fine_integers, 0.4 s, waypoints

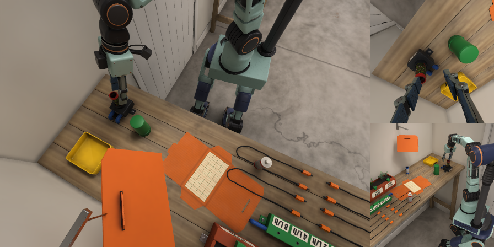R 413 -361 154, 27 -23 -94, 67 75 1, 55. Base. Camera 632 -39 668, -32 -13 -94, -30 95 -3
41335,-36110,15432,10009,26144,-1664,5493,0,0,0

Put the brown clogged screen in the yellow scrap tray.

40741,-40254,15468,11010,25444,-2100,5494,-7,4,0
